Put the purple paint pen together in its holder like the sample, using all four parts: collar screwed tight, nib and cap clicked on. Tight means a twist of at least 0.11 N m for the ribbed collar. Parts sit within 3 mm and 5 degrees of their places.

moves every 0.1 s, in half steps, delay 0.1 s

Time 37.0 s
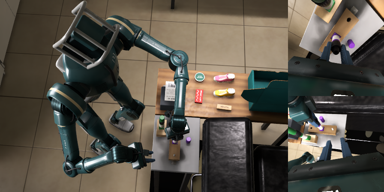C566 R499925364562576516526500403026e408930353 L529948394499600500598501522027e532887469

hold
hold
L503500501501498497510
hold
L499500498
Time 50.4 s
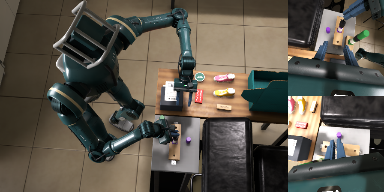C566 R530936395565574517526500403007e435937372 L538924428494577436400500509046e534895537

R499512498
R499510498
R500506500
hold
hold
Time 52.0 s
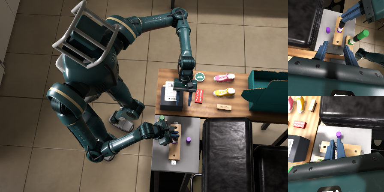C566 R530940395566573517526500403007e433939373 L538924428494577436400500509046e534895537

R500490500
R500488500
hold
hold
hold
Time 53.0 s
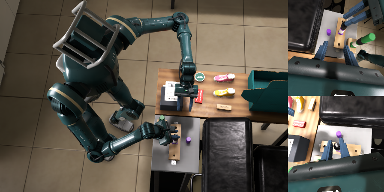C566 R530941395565574517526500403022e433938372 L540931420494575435400500510046e535900530

R474492492 L519568429496500499500
R460486484e473508490 L519570427496498499500
R451480475500502500500 L519570427496498499500
R448472457501506502500 L518560436496500499500
R447464440499510504500 L515552446496500499500
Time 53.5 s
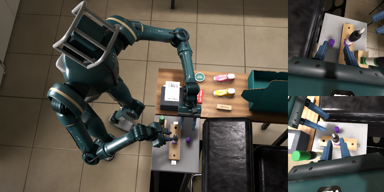C566 R519936389565574516524500403022e425939368 L545949401493573432400500510046e535910512

R447460434499512504500 L510538462
R449458433501512502500 L506524476
R454464442501510502500e473486473 L504510488
R461470450499508503500e480488480
R473478465499506503500
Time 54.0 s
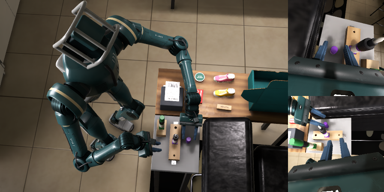C566 R506925373564576509514500401022e418935360 L546955395494572431400500509046e533913506

R481486477501504502500
R492494488
hold
hold
hold
L502512499
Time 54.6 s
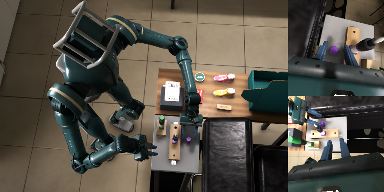C566 R503923370564577508513500401022e416934358 L546955395494572431400500509046e533913506

L503526497
L501536497
L499536498
L498534501
L501528502
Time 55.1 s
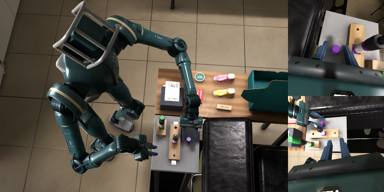C566 R503924370564577508512500401022e416934358 L547963394493572431400500509046e532916504

L500516500
hold
L500500500
L501500502500500500460
L501500502500500500460
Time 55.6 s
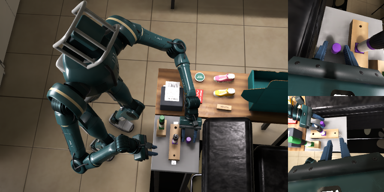C566 R503924370564577508513500401022e416934358 L547966394494572431400500509046e531917504

L500502500500500500460
L499502498500500500463
hold
L500500500
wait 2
L500486500
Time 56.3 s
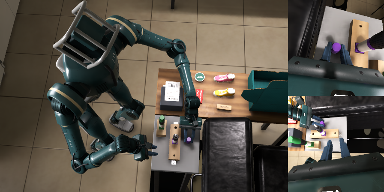C566 R503924370564577508513500401022e416934358 L547966394494572431400500509024e531917504

L499470503
L492452507
L482440515
L474426522500506500500
L469418526500514500500
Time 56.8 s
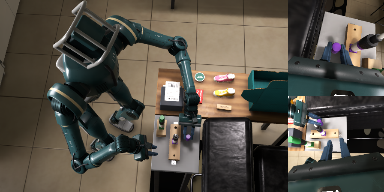C566 R503924370564577508513500401022e416934358 L544954397494572431400500510024e534912509

L467414527499520503500
L465418527501524502500
L470426523500524500500
L475440520500522500500
L481458513501516502500
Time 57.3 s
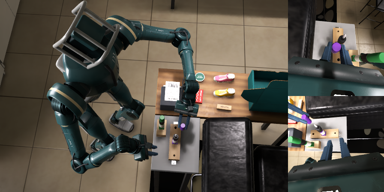C566 R503924370564577508513500401022e416934358 L536933404481572433404500528024e537904514

L488472508501510502500
L493486505500506500500e503488503
hold
hold
R500500500
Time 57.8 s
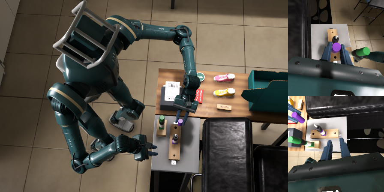C566 R503923370564577508513500401022e416934358 L533928406476572435406500535024e538902515

L500500500
hold
L497500492
L492502477
L486502460
L482502449
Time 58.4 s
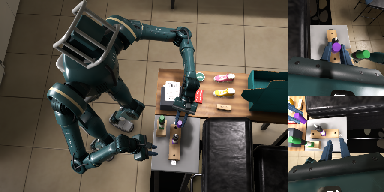C566 R503923370564577508512500401022e416934358 L532928401476572435406500535024e538902510

L482506451
L487510462
L493518479
L497524492
L497526499
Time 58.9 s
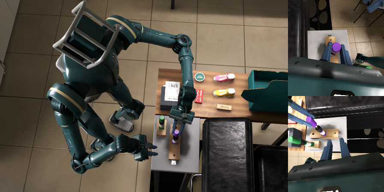C566 R503923370564577508512500401022e416934358 L528932393476572435406500535024e537904502

L500520500
L500516500
L500514500
L500510500
hold
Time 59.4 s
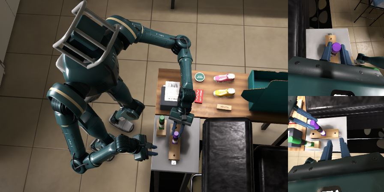C566 R503923370564577508513500401022e416934358 L528936392476572435406500535024e536906503

hold
L500506500
L500512500
L500514500
L500514500
L501514502
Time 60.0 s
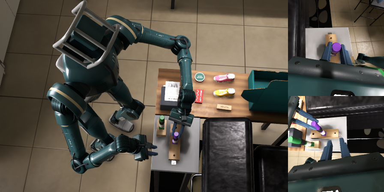C566 R503923370564577508513500401022e416934358 L528938392476572435406500535024e536907503

L501518502
L500518500
L500516500
L500510500
L500502500
L500496500
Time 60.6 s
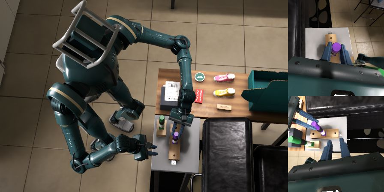C566 R503924370564577508513500401022e416934358 L528938393476572435406500535024e536907503

L500490500
L500488500
hold
hold
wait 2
L500506500
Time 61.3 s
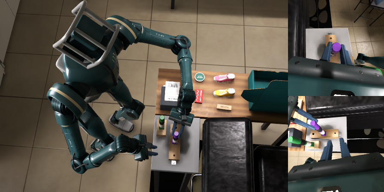C566 R503923370564577508513500401022e416934358 L528937393476572435406500535024e536906503

L500512500500500500516
L500510500
L500504500
hold
L501500502
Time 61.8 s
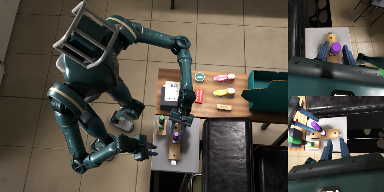C566 R503923370564577508513500401022e416934358 L528938393476572435406500535040e536907503

L503492509
L506480517
L510468528
L513460538
L518452549
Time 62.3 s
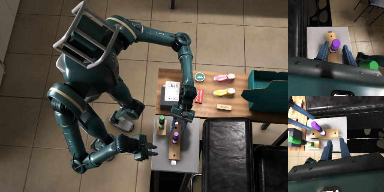C566 R503923370564577508513500401022e416934358 L531932398476572435406500534040e537904508

L520450555500500500530
L519454553
L516460545
L513470531
L507482521
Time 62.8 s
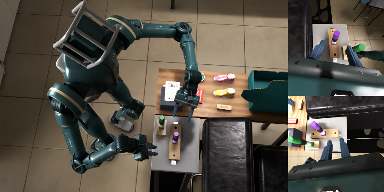C566 R503923370564577508513500401022e416934358 L535921411476572435406500534070e538899519

L504490511
hold
hold
hold
hold
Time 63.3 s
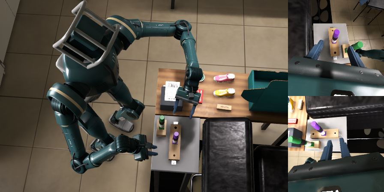C566 R503923370564577508513500401022e416934358 L536920413476572435406500535070e538898520

hold
hold
hold
hold
hold
